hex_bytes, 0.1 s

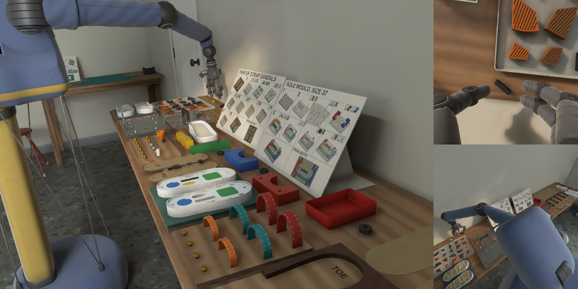R -39 428 2188, 7 100 2, -38 1 92, 58, tips 0 -41 167, 15 40 168, -15 39 168. Base. Camera 474, -3 32 95, 100 9 0

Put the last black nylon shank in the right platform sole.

7B77E68567FF7C07A19E3800800800800800800800800800800800800
